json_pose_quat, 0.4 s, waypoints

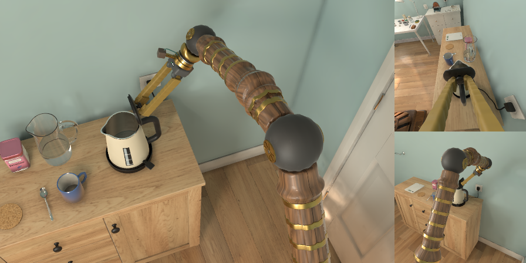R 928 255 287, -2 66 -75, 100 3 0, 24. Camera -8 401 1593, 50 -18 -85, -33 -94 1
{"arm": {"position": [0.928, 0.255, 0.287], "rotation": [0.252, -0.654, -0.670, -0.245], "gripper": 0.024}}

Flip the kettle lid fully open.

{"arm": {"position": [0.928, 0.247, 0.295], "rotation": [0.256, -0.652, -0.669, -0.250], "gripper": 0.060}}
